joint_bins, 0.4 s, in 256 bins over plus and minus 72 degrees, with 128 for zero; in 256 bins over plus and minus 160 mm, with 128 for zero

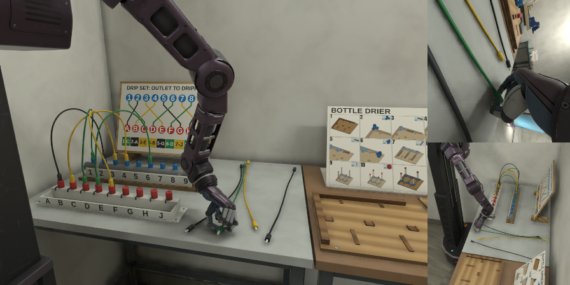R joints 48 30 -127 62 69 -73 138, 262 -316 6, -51 -1 -86, 0 -100 0, 3, tips 15 28 90, 15 48 91, 6 37 56, -8 33 50, -18 33 45. Torso joints 896. Base. Camera -335 -496 420, 92 30 -27, 31 -95 -1

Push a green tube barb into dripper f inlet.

145 150 124 175 111 129 156 1 128 130 126 129 126 126 128 129 126 128 129 126 128 129 126 129 128 128 128
